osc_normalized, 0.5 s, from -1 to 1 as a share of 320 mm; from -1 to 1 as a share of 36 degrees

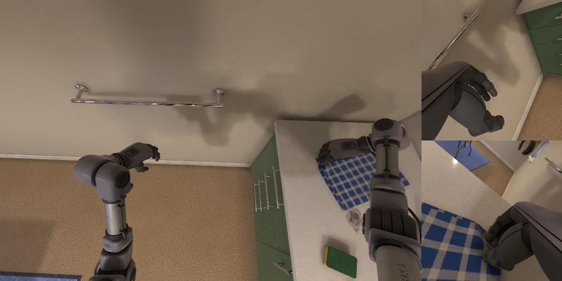R 450 -505 188, 0 1 -100, 0 100 1, 14, tips 15 32 124, 22 63 125, 5 60 126, -12 57 122, -30 57 110. L 410 230 270, 0 0 -100, -82 57 0, 35, tips 15 -22 124, 23 -72 125, 5 -73 125, -13 -73 122, -33 -73 109. Base. Head 0 66. Camera 220 0 910, 41 0 -91, 0 -100 0

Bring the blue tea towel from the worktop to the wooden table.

[0.000, 0.000, 0.000, 0.000, 0.000, 0.000, 1.00, -0.001, 0.020, 0.003, -0.005, -0.021, 0.002, 0.000, -0.023, 0.002, 0.005, -0.025, 0.001, 0.005, -0.022, 0.001, 0.000, 0.000, 0.000, 0.000, 0.000, 0.000, 0.26, 0.000, 0.000, 0.000, 0.000, 0.000, 0.000, 0.000, 0.000, 0.000, 0.000, 0.000, 0.000, 0.000, 0.000, 0.000, 0.000, 0.000, 0.000, 0.000, 0.000]
